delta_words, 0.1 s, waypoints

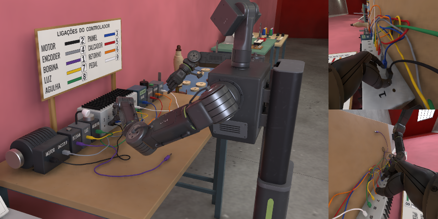R 40 482 1667, -55 81 17, -30 0 -95, 14, tips 12 21 104, 13 58 105, 6 36 62, -8 34 55, -18 33 50. L -226 593 1522, -66 69 29, -38 2 -92, 21, tips 13 -17 104, 13 -66 105, 6 -36 62, -9 -34 55, -19 -34 49. Base. Camera 652, 1 33 94, 100 -2 0

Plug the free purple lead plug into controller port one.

R near 1 tipaway 0 open 1t500500500i500499500m500500500r500500500l501500499 L right 46 up 44 near 19 close 2t500500500i500504500m500500500r500500500l500500500 B500501500
